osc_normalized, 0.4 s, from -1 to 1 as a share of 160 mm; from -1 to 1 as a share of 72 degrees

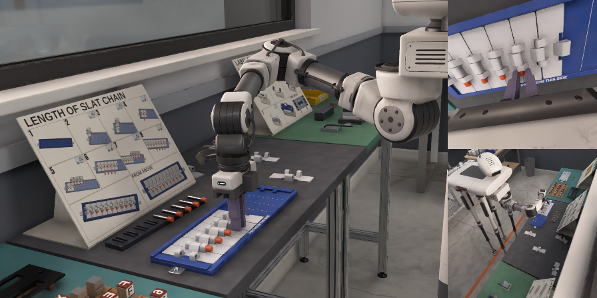R 521 252 26, -2 0 -100, 1 -100 0, 12. Base. Camera 39 1139 477, 48 -83 -28, -87 -48 -5

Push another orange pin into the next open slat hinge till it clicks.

[0.012, -0.002, 0.069, 0.003, -0.008, 0.000, 0.61, 0.000, 0.000, 0.000]
